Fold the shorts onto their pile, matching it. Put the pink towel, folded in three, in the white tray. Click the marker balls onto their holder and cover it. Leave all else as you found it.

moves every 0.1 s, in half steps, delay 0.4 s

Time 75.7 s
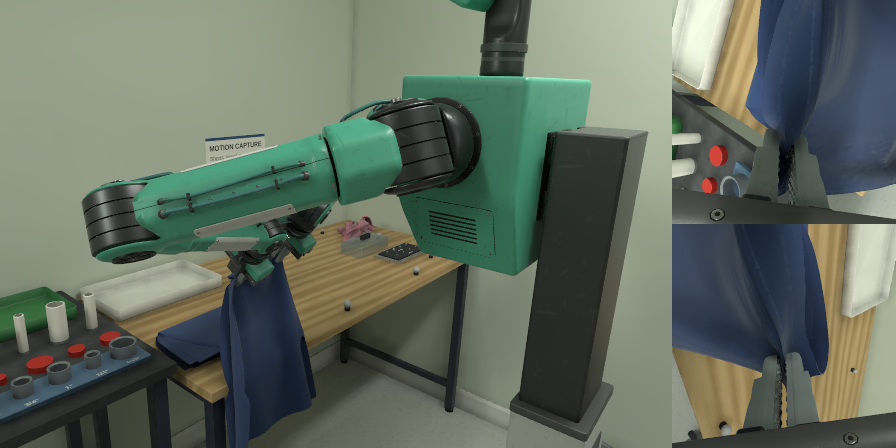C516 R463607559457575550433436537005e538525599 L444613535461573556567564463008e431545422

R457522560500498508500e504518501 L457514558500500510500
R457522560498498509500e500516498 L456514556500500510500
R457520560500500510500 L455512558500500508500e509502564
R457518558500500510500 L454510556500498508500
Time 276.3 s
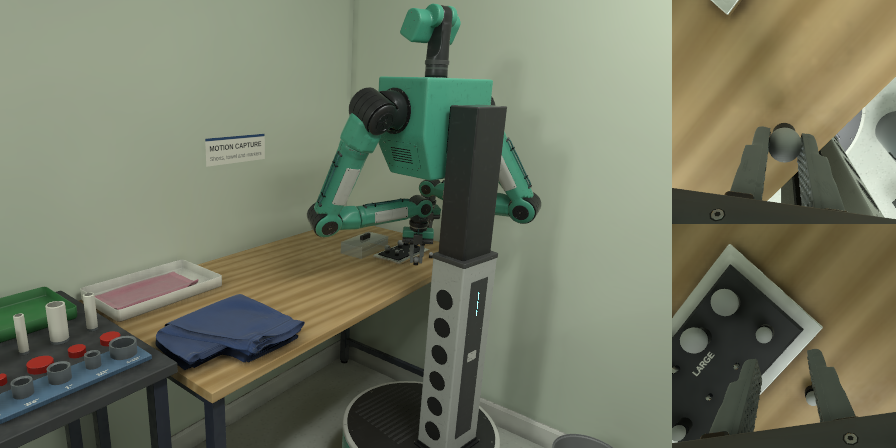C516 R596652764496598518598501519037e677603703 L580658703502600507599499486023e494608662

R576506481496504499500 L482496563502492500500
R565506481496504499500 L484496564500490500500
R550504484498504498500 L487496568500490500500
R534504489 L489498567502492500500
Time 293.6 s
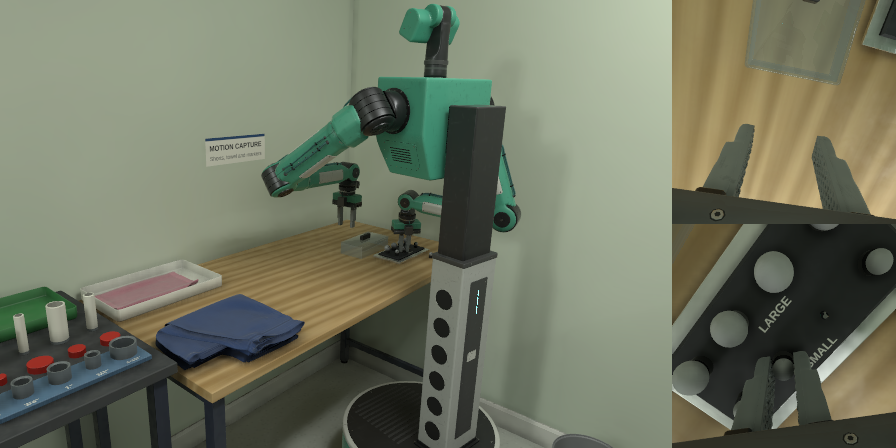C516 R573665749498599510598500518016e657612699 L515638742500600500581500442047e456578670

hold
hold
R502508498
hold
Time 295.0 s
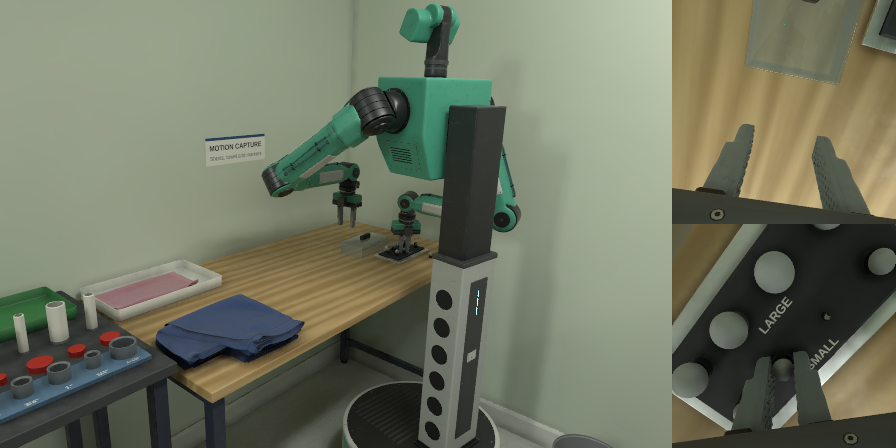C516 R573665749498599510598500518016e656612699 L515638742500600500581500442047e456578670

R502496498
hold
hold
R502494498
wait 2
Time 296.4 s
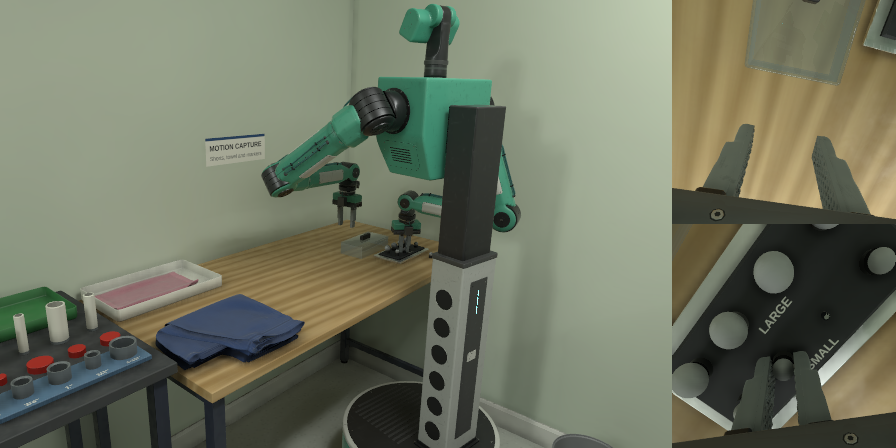C516 R573665749498600510598500518016e656612699 L515638742500600500581500442047e456578670

R500498498
hold
hold
R502496498
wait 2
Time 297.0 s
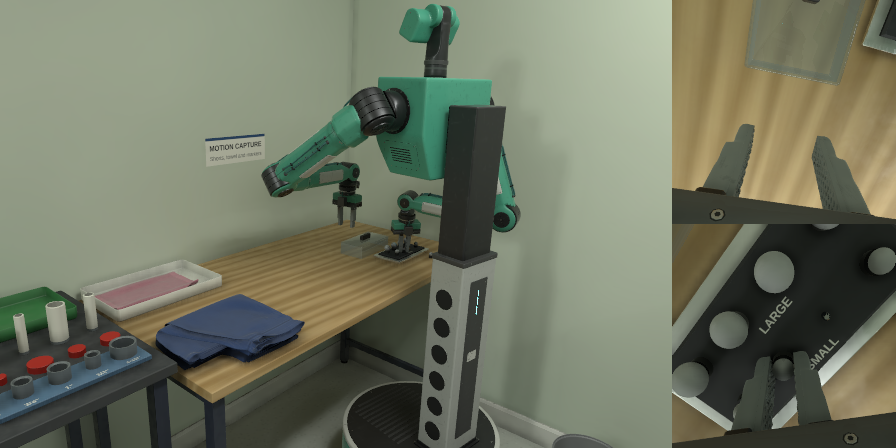C516 R573665749498600510598500518016e656612699 L515638742500600500581500442047e456578670

R502496498
R502498498500500500512
hold
hold
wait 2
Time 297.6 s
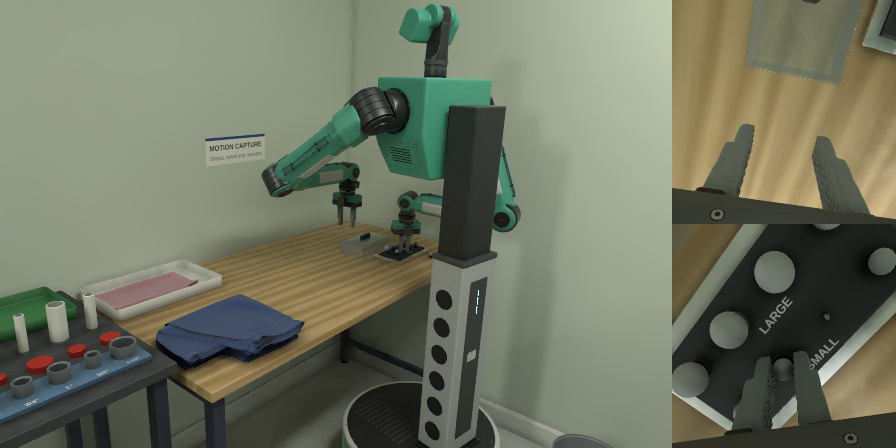C516 R573665749498599510598500518016e656612699 L515638742500600500581500442047e456578670

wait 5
R500502498
hold
R502500500
hold
hold
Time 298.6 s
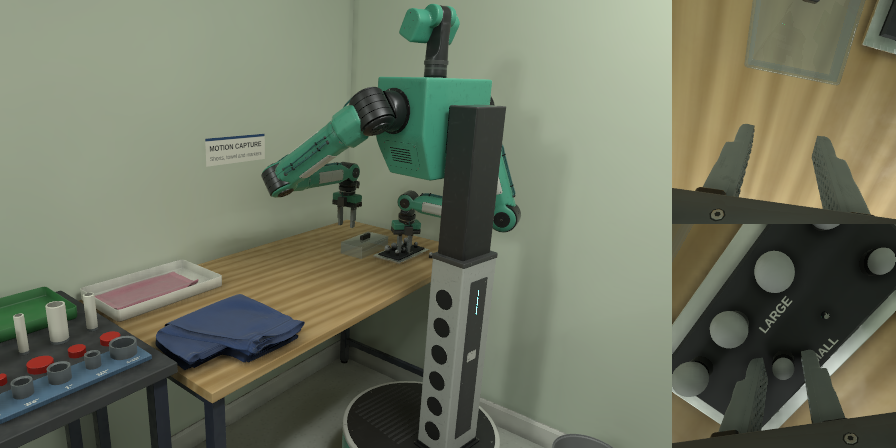C516 R573665749498599510598500518028e656612699 L515638742500600500581500442047e456578670

R500484498
R502468498
R501458496
R507458496500500500504
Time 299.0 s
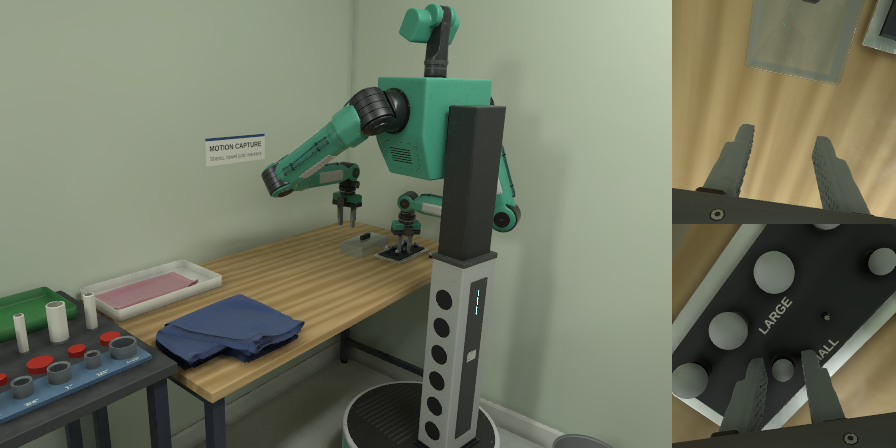C516 R573666749498599510598500518028e656612699 L515638742500600500581500442047e456578670

R526466497
R548478496
R563488497
R569494500502500500504
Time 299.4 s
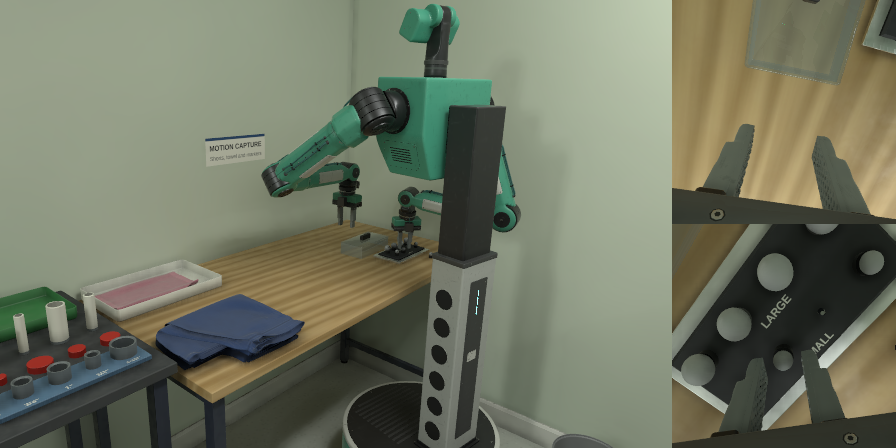C516 R573660749498599510598500518028e656612698 L515638742500600500581500442047e456578670

R569498498
R565502499
R557506499
R549508500
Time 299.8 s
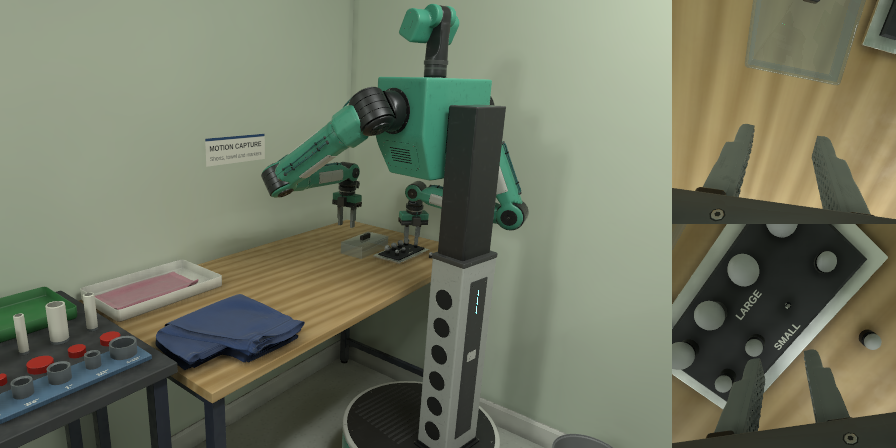C516 R582655749498599510598500518032e664609697 L515638742500600500581500442047e456578670

R536506499
R526504499
R514502499
hold
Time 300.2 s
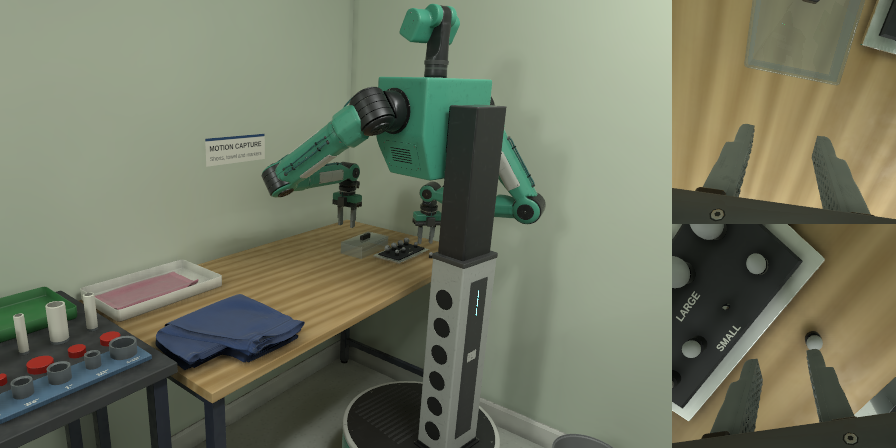C516 R596656749498599510598500518036e676602694 L515638742500600500581500442047e456578670

hold
R500504498
R502510498e504500507
R504516497
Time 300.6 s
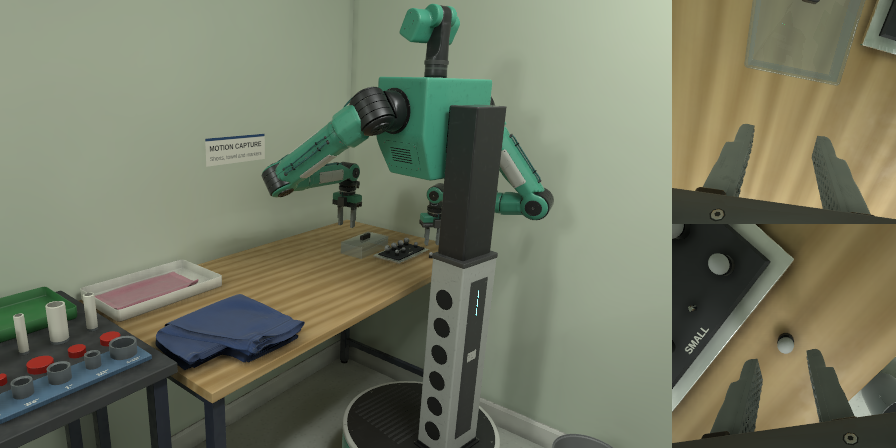C516 R602657749498599511598500518036e681598693 L515638742500600500581500442047e456578670

R504520497
R502524498
R502524498500498500496
R502526500
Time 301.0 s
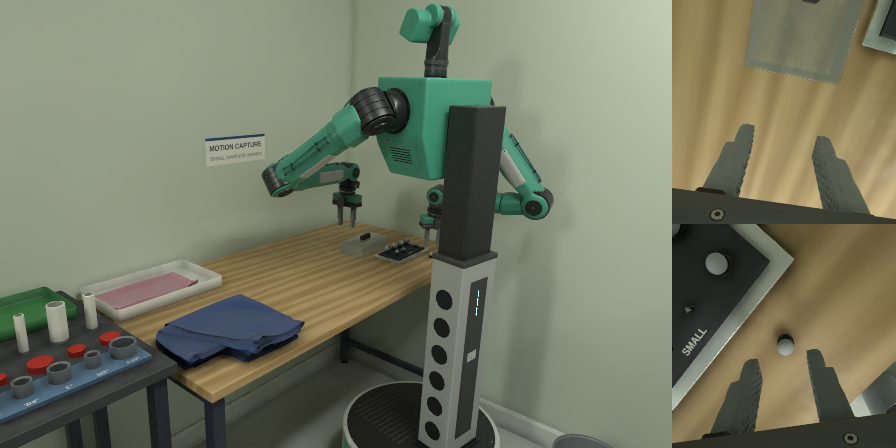C516 R602659749498599511598500518036e681598693 L515638742500600500581500442047e456578670

R500526500500500500495
R500524498
R502518498
R502514498
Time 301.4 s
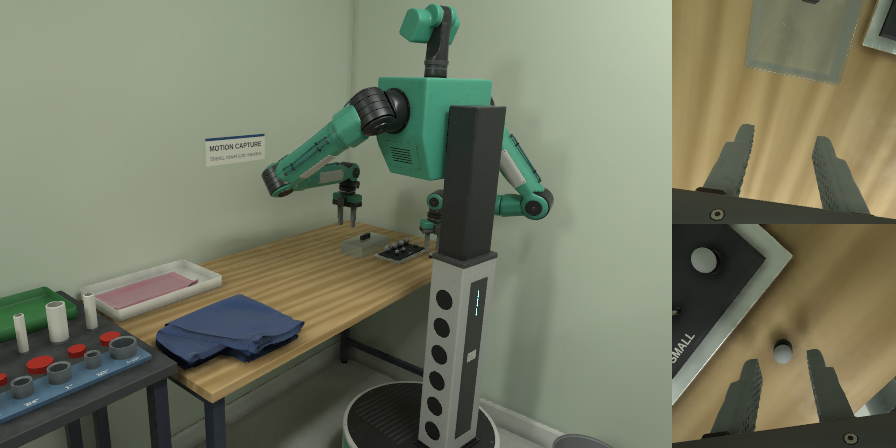C516 R602664749498599510598500519032e681598693 L515638742500600500581500442047e456578670

R502510498
hold
hold
R500498498500500500493
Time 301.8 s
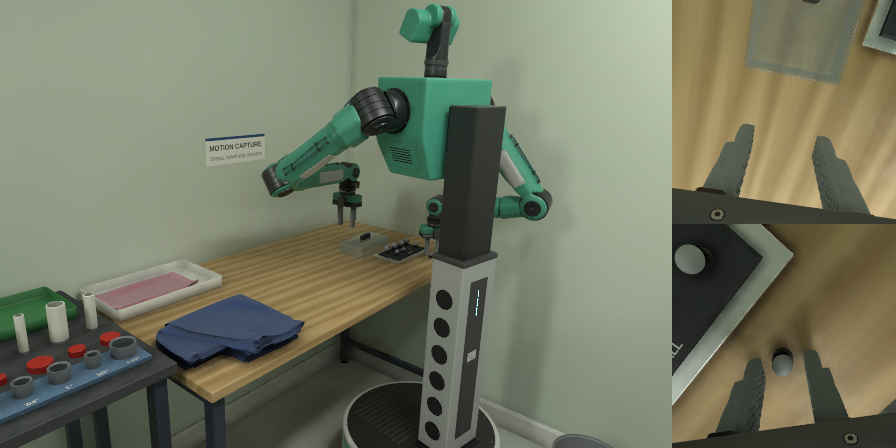C516 R602669749498599510598500519031e680599693 L515638742500600500581500442047e456578670

hold
hold
hold
R502500498500500500476
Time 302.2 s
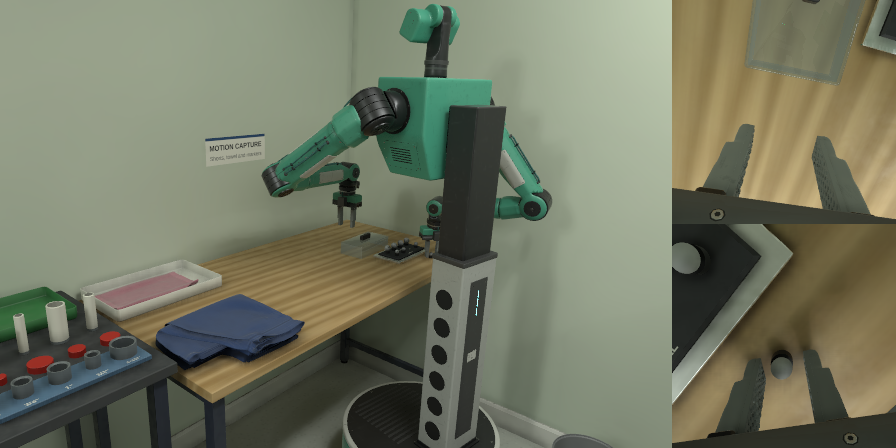C516 R602670749498599510598500519031e680599693 L515638742500600500581500442047e456578670

hold
hold
hold
hold
hold
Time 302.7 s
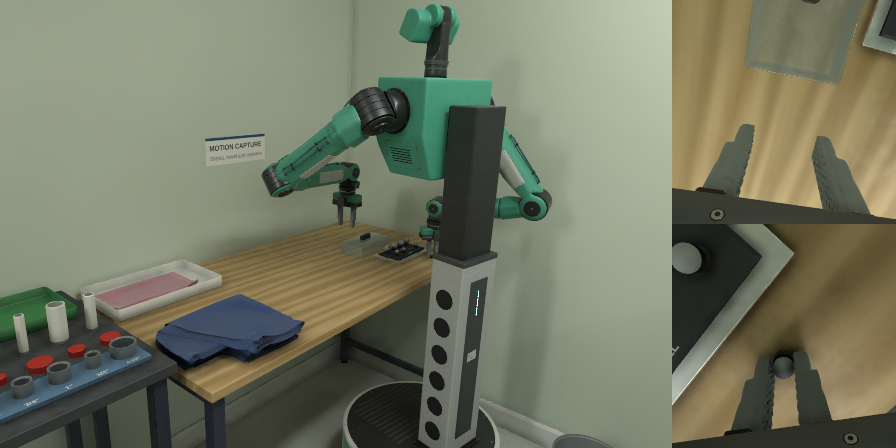C516 R602670749498599510598500519016e680599693 L515638742500600500581500442047e456578670

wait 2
R500488498
R498474498
R496464501
R493460504
R481458508
R470460512
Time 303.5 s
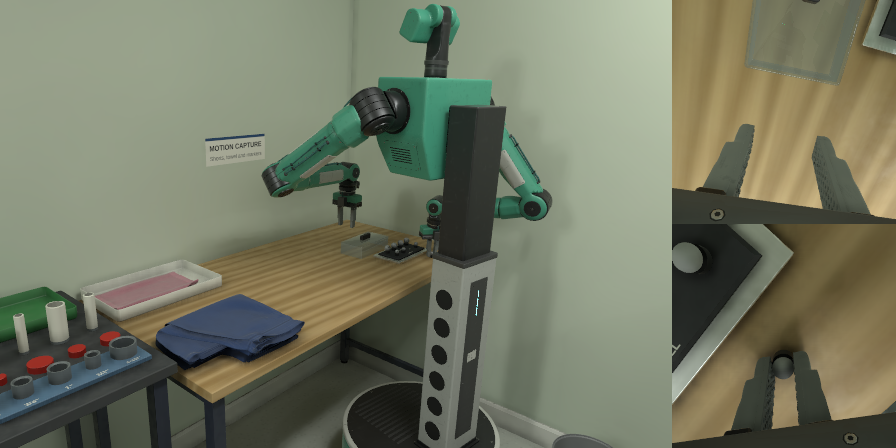C516 R602669749498599510598500519016e680599693 L515638742500600500581500442047e456578670

R458468517
R451480518
R449490521
R453498520
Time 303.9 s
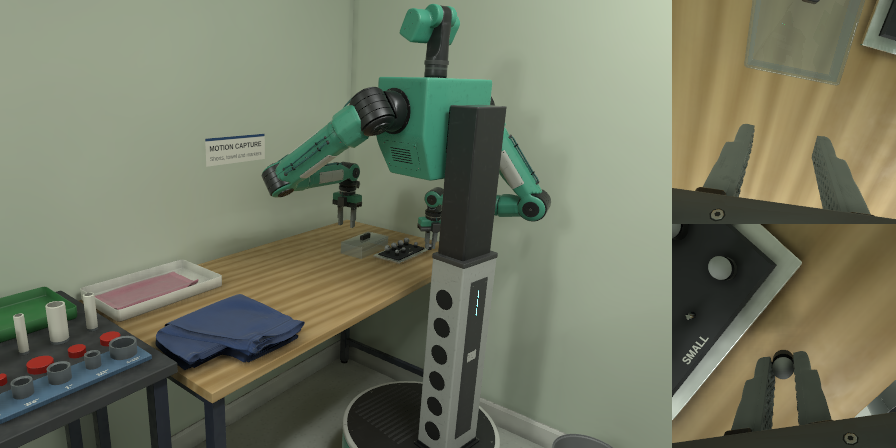C516 R599660750498599510598500519016e680600694 L515638742500600500581500442047e456578670

R459504519
R462506516500502502500
R472508512
R479506508
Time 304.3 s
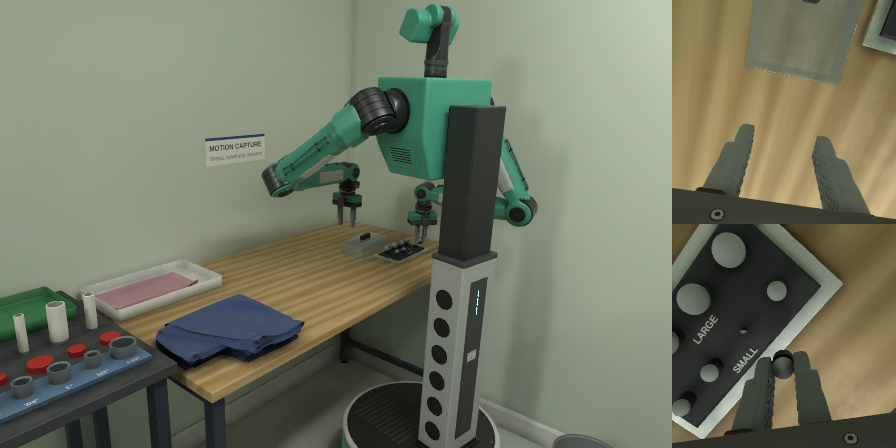C516 R589657755499599510598500519016e670606699 L515638742500600500581500442047e456578670

R490504502
hold
hold
hold
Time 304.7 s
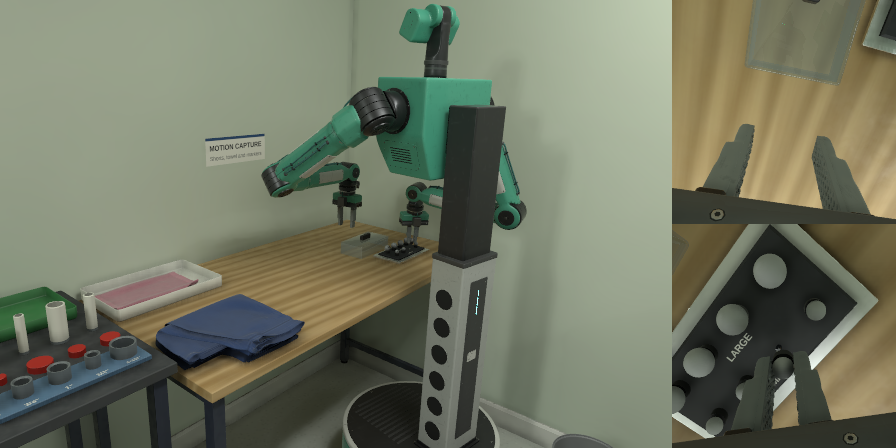C516 R582658758498599510598500518016e662610703 L515638742500600500581500442047e456578670

R502504500
R502510500
R502514498
R502516498
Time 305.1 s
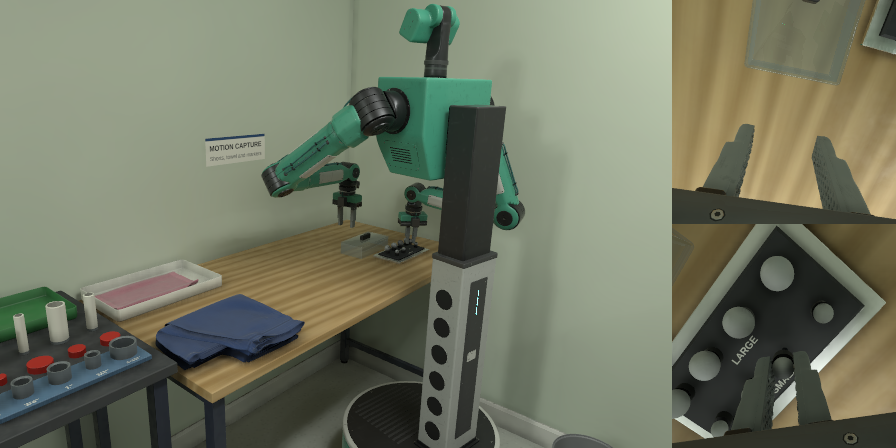C516 R581659758498599510598500518016e661611703 L515638742500600500581500442047e456578670

R500514498
R500510498
hold
hold
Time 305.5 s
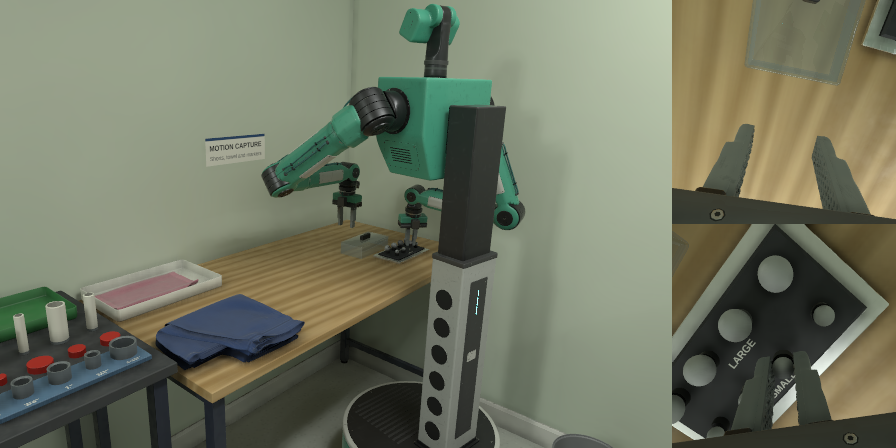C516 R581661759498599510598500518016e661611703 L515638742500600500581500442047e456578670

hold
R502500500
R502506500
R502510498
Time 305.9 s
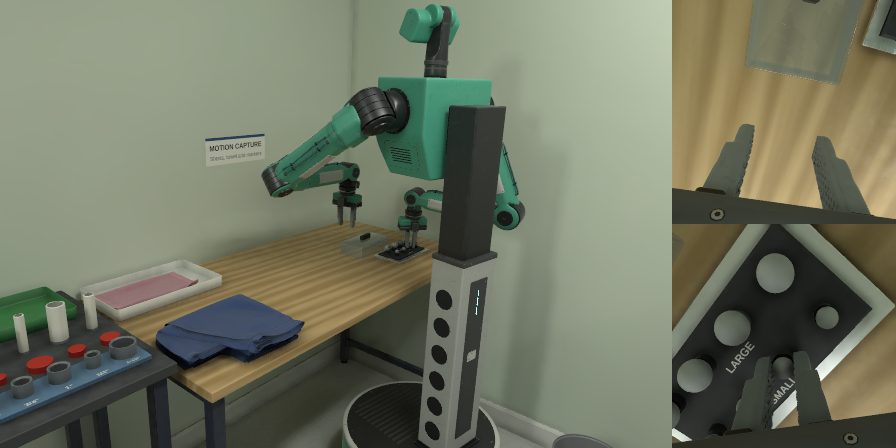C516 R581663758498599510598500518016e661611703 L515638742500600500581500442047e456578670

R500510500
R500506500
R502504500
R502506500
R502508500
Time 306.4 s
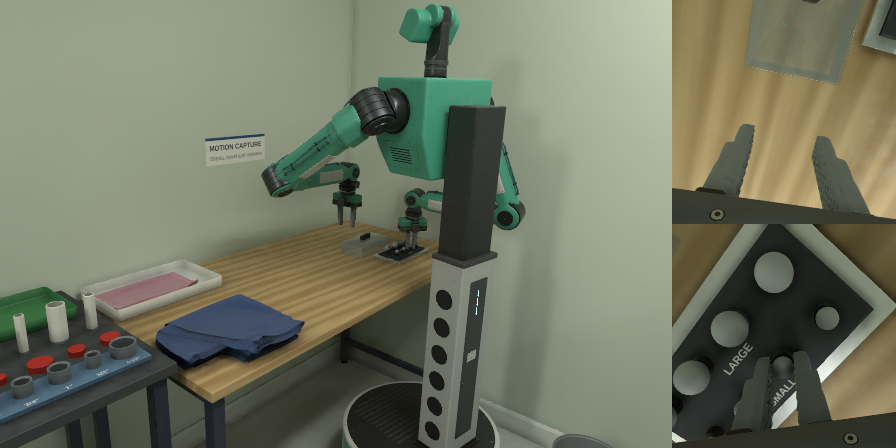C516 R581665758498599510598500518016e661611703 L515638742500600500581500442047e456578670

hold
R502508500
R502510500
hold
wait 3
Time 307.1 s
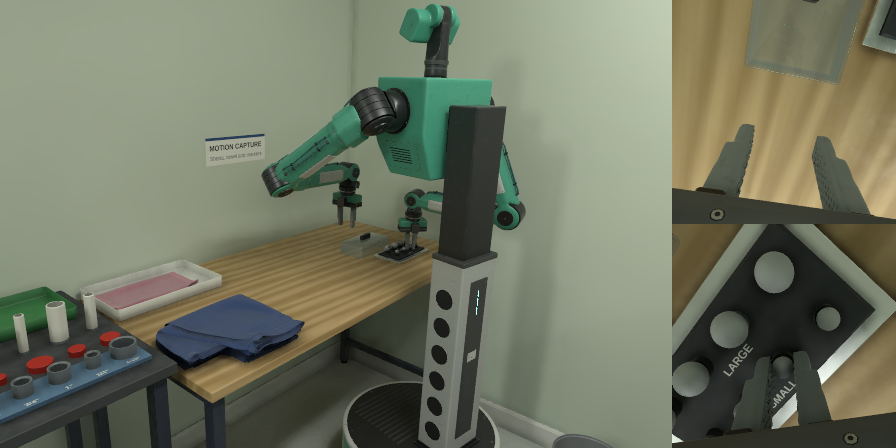C516 R581665758498599510598501518016e661611703 L515638742500600500581500442047e456578670

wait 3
R500500500
R500502500
R500500500
hold
R500498502
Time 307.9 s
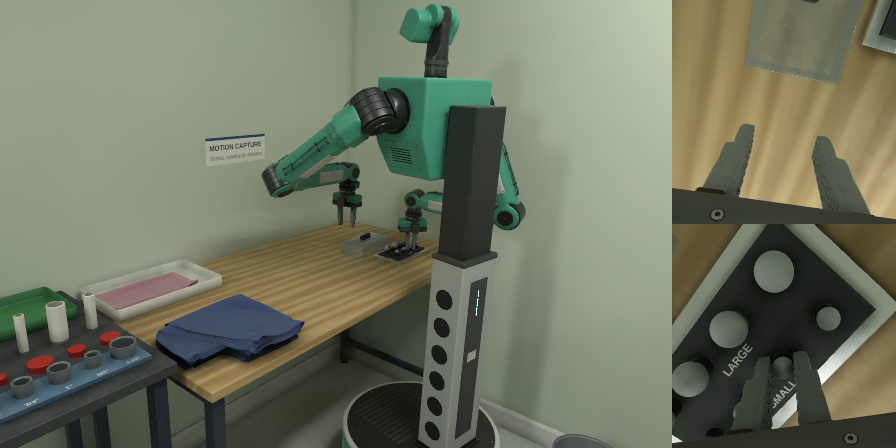C516 R581665758498599510598501518016e661611703 L515638742500600500581500442047e456578670

hold
hold
R500496500
R502496500
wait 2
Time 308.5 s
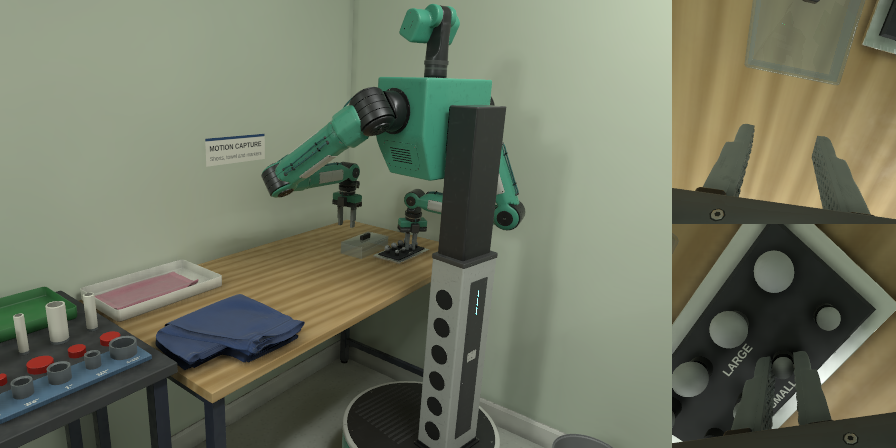C516 R581665758498599510598500518016e661611703 L515638742500600500581500442047e456578670

R502498498
hold
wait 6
R502498498500500500512
R502498500
